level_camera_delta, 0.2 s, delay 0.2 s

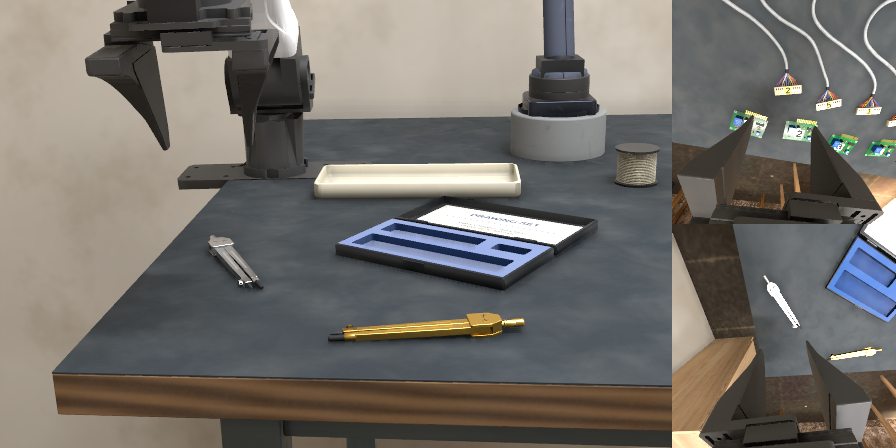R -94 126 637, 0 100 3, 100 0 -1, 55. L 499 124 585, 4 100 5, 100 -4 -5, 75. Camera 237, -1 29 96, 100 4 0

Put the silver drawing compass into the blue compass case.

R488528556474473496477
